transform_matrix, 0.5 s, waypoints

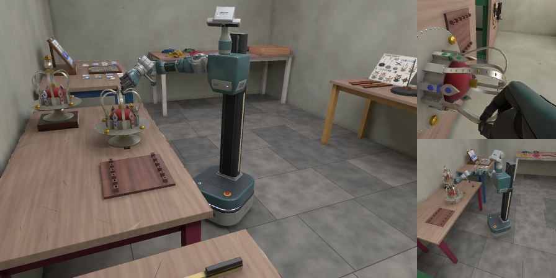R 594 -276 958, 73 -42 -54, 56 82 11, 0, tips 14 39 124, 17 52 125, 7 45 63, -10 43 56, -22 41 51. Base. Camera 1491 823 1308, -77 -49 -40, -55 84 3
matrix: -0.401 0.558 0.727 0.594 0.384 0.822 -0.420 -0.276 -0.832 0.110 -0.544 0.958; gripper: 0.000; thumb: 0.014 0.039 0.124; index: 0.017 0.052 0.125; middle: 0.007 0.045 0.063; ring: -0.010 0.043 0.056; little: -0.022 0.041 0.051
base: 0.000 0.000 0.000

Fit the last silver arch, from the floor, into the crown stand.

matrix: -0.407 0.559 0.723 0.595 0.385 0.822 -0.419 -0.275 -0.828 0.108 -0.550 0.946; thumb: 0.020 0.062 0.114; index: 0.021 0.029 0.113; middle: 0.007 0.045 0.062; ring: -0.010 0.044 0.055; little: -0.021 0.041 0.051
